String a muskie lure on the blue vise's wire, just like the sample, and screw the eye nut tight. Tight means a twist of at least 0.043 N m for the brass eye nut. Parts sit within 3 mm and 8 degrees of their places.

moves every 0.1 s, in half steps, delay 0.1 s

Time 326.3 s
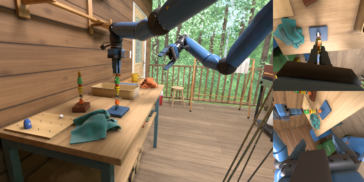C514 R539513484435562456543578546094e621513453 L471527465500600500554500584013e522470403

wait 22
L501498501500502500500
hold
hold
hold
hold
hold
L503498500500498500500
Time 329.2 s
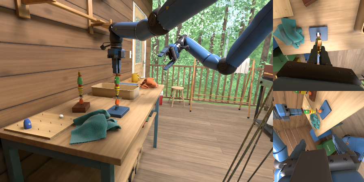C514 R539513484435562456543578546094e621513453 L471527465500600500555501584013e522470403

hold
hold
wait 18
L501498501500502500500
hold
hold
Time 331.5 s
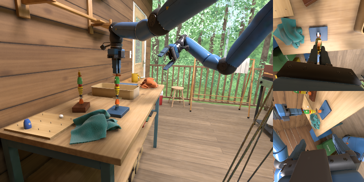C514 R539513484435562456543578546094e621513453 L471527465500600500554500584013e522470403

hold
hold
L503498500500498500500
hold
hold
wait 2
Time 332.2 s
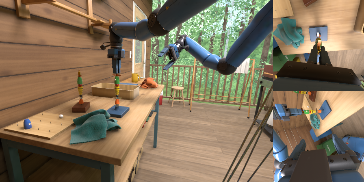C514 R539513484435562456543578546094e621513453 L471527465500600500554500584013e522470403

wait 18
L501498501500502500500
hold
hold
hold
hold
L503498500500498500500
hold
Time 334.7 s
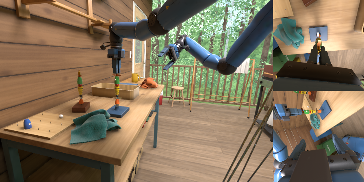C514 R539513484435562456543578546094e621513453 L471527465500600500555500584013e522470403

hold
hold
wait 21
L501498501500502500500
hold
hold
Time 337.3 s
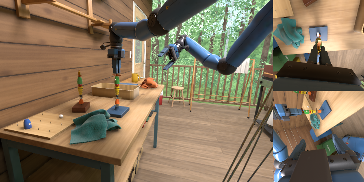C514 R539513484435562456543578546094e621513453 L471527465500600500554500584013e522470403

hold
hold
L503498500500498500500
hold
hold
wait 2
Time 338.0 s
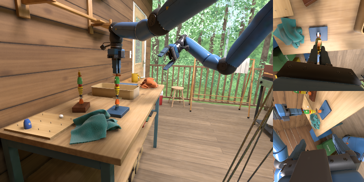C514 R539513484435562456543578546094e621513453 L471527465500600500554500584013e522470403

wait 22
L501498501500502500500
hold
hold
hold
hold
L503498500500498500500
hold
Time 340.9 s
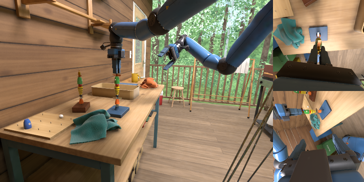C514 R539513484435562456543578546094e621513453 L471527465500600500555500584013e522470403

hold
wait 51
L501498501500502500500
hold
hold
hold
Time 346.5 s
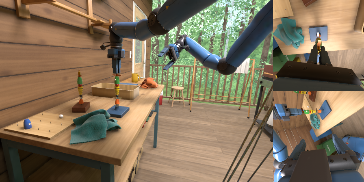C514 R539513484435562456543578546094e621513453 L471527465500600499555500584013e522470403

hold
hold
hold
L503498500500498500500
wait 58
L501498501500502500500
hold
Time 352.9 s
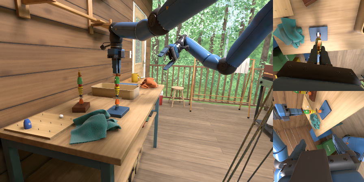C514 R539513484435562456543578546094e621513453 L471527465500600500554500584013e522470403

hold
hold
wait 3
L501498501500498500500
hold
hold
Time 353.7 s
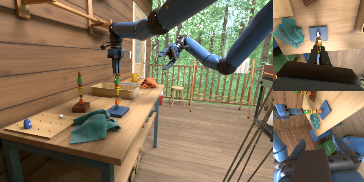C514 R539513484435562456543578546094e621513453 L471527465500600499554500584013e522469404

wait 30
L501498501500502500500
hold
hold
hold
hold
hold
hold
L501498501501498501500
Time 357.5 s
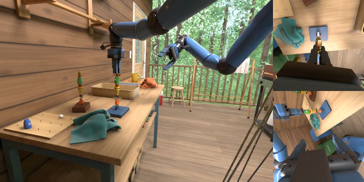C514 R539513484435562456543578546094e621513453 L471527465500600499555500584013e522469404

hold
hold
L501500501500500500500
hold
hold
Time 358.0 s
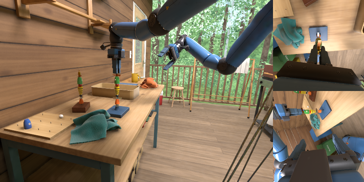C514 R539513484435562456543578546094e621513453 L471527465500600500554500584013e522470403

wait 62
L501500501500498500500
hold
hold
hold
hold
hold
L503498500500502500500
hold
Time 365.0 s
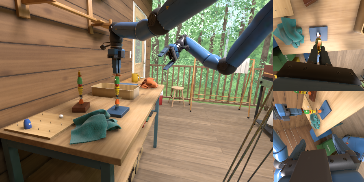C514 R539513484435562456543578546094e621513453 L471527465500600500553500585013e522470403

hold
hold
hold
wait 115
L501500501500498500500
hold
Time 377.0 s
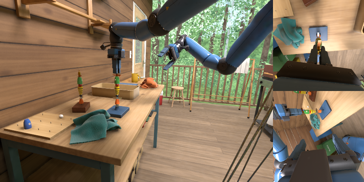C514 R539513484435562456543578546094e621513453 L471527465500600500554500584013e522470403

hold
hold
hold
L503498500500502500500
hold
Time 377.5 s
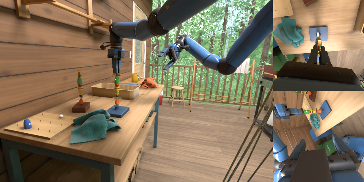C514 R539513484435562456543578546094e621513453 L471527465500600500553500585013e522470403

hold
hold
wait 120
L501498501500498500500
hold
hold
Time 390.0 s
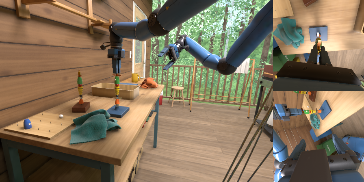C514 R539513484435562456543578546094e621513453 L471527465500600500553500585013e522470403

hold
hold
hold
L503500500500502500500
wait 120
L501498501500498500500
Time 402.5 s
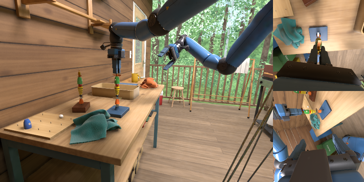C514 R539513484435562456543578546094e621513453 L471527465500600500554500584013e522470403

hold
L501500501500500500500
hold
hold
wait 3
L501498501500502500500
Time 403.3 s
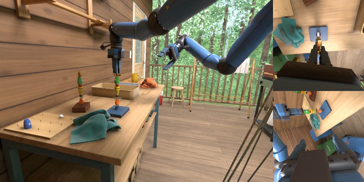C514 R539513484435562456543578546094e621513453 L471527465500600500554500584013e522470403

hold
hold
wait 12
L501498501500498500500
hold
hold
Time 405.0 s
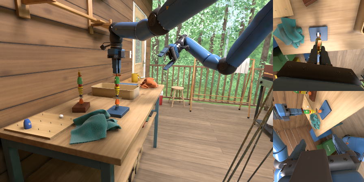C514 R539513484435562456543578546094e621513453 L471527465500600500554500584013e522470403

hold
L501498501500502500500
hold
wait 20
L501498501500498500500
hold
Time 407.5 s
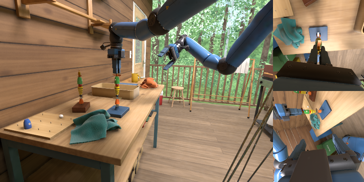C514 R539513484435562456543578546094e621513453 L471527465500600500554500584013e522470403

hold
hold
L501498501500502500500
hold
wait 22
L501498501500498500500
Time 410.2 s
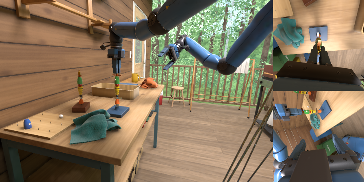C514 R539513484435562456543578546094e621513453 L471527465500600500554500584013e522470403

hold
hold
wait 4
L501498501500502500500
hold
hold
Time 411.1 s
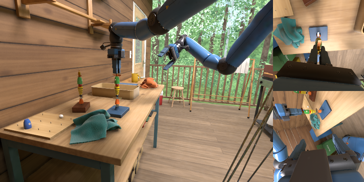C514 R539513484435562456543578546094e621513453 L471527465500600499554500584013e522469404

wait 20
L501498501501498501500
hold
L501498501500500500500
hold
hold
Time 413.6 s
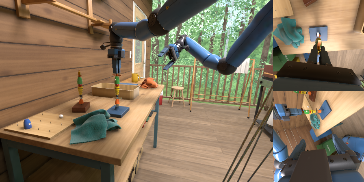C514 R539513484435562456543578546094e621513453 L471527465500600500554500584013e522470403

hold
hold
hold
hold
hold
L501498501500502500500
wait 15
L501498501500498500500
hold
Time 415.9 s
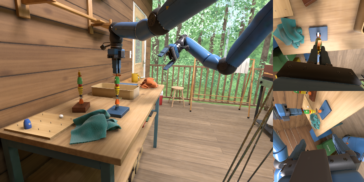C514 R539513484435562456543578546094e621513453 L471527465500600500554500584013e522470403

hold
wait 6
L501498501500502500500
hold
hold
hold
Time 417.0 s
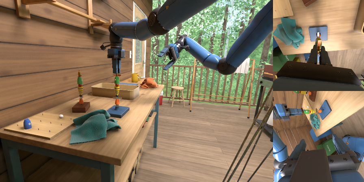C514 R539513484435562456543578546094e621513453 L471527465500600500554500584013e522469403

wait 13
L501498501500498500500
hold
hold
hold
hold
hold
hold
hold
L501498501500502500500
hold
hold
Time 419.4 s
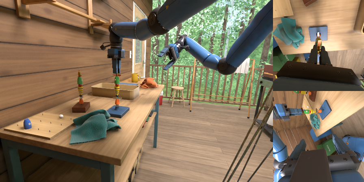C514 R539513484435562456543578546094e621513453 L471527465500600499554500584013e522469404

hold
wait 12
L501498501501498501500
hold
L501498501500500500500
hold
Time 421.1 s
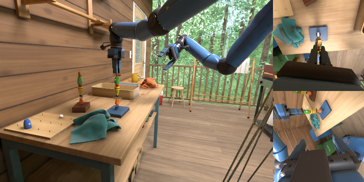C514 R539513484435562456543578546094e621513453 L471527465500600500554500584013e522470403

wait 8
L501500501500502500500
hold
hold
hold
hold
L501498501500498500500
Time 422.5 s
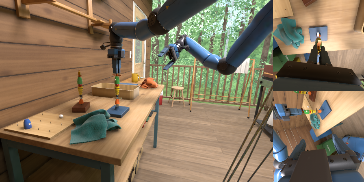C514 R539513484435562456543578546094e621513453 L471527465500600500555500584013e522470403

hold
hold
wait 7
L501498501500502500500
hold
hold
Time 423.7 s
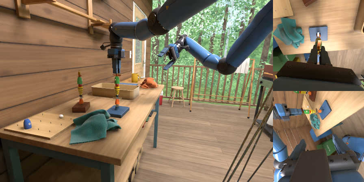C514 R539513484435562456543578546094e621513453 L471527465500600500554500584013e522470403

hold
hold
hold
L501498501500498500500
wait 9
L501500501500502500500
hold
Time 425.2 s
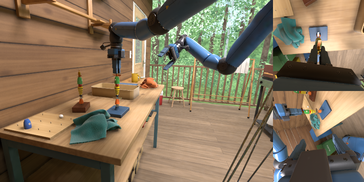C514 R539513484435562456543578546094e621513453 L471527465500600499554500584013e522469404

hold
hold
hold
hold
hold
hold
L501498501500498500500
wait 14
L501498501501502501500
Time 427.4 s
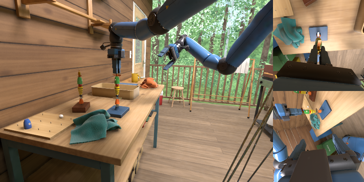C514 R539513484435562456543578546094e621513453 L471527465500600499554500584013e522469404

hold
hold
L501500501500500500500
hold
hold
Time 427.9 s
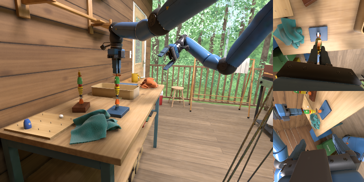C514 R539513484435562456543578546094e621513453 L471527465500600500554500584013e522470403

hold
hold
hold
hold
hold
L503498500500498500500
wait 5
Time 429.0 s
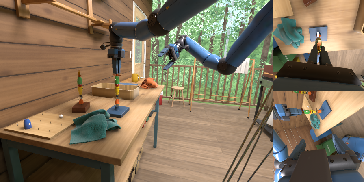C514 R539513484435562456543578546094e621513453 L471527465500600500554500584013e522470403

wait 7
L501500501500502500500
hold
hold
hold
hold
hold
L503500500500498500500
hold
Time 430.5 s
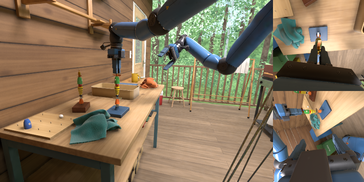C514 R539513484435562456543578546094e621513453 L471527465500600500554500584013e522470403

hold
hold
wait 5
L501500501500502500500
hold
hold
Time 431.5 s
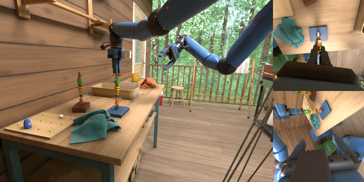C514 R539513484435562456543578546094e621513453 L471527465500600500554500584013e522470403

hold
hold
hold
hold
hold
hold
hold
L503500500500498500500
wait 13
L503500500500502500500
hold
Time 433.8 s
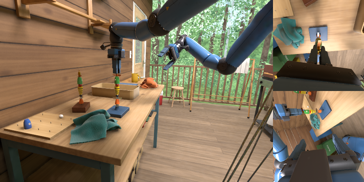C514 R539513484435562456543578546094e621513453 L471527465500600500554500584013e522470403

hold
hold
hold
L503500500499498499500
hold
L501500501500500500500
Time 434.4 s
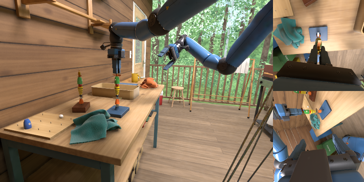C514 R539513484435562456543578546094e621513453 L471527465500600500554500584013e522470403

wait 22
L501498501500502500500
hold
hold
hold
hold
hold
hold
L501498501500498500500
